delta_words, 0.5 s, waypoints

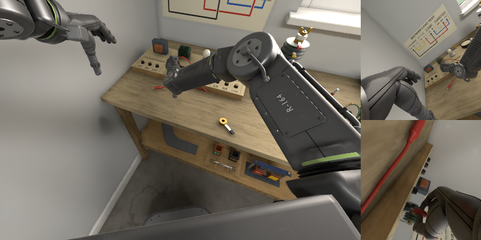R -1 416 622, 56 31 77, -78 -13 61, 2, tips 14 28 90, 16 46 91, 6 38 52, -9 36 47, -18 35 42. L -182 198 338, 4 97 24, -15 25 -96, 81, tips 13 10 103, 18 -89 104, 3 -90 105, -11 -90 102, -24 -88 86. Base. Camera 483, 0 81 59, 100 0 0

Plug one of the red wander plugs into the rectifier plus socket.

R right 3 down 17 near 2 tipnear 1 tipright 1 close 2t506524484i506478481m500500501r500500500l500500500 L away 1 tipaway 0 B500500500
